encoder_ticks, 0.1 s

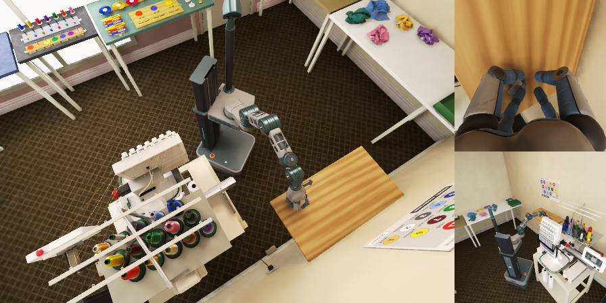R joints 29 11 38 69 -2 39 44, 687 -471 40, 45 -34 -83, 4 -92 40, 33, tips 0 -28 159, 25 0 158, 0 24 158, -27 0 158. Torso joints 591. Base. Camera 390 -826 1338, -16 34 -93, 90 43 1
2382,2169,2479,2836,2024,2490,2547,33,0,-28,159,25,0,158,0,24,158,-27,0,158,591,0,0,2048

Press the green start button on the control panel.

2383,2167,2451,2817,2022,2529,2550,31,0,-25,158,25,0,158,0,24,158,-25,0,157,591,0,0,2048
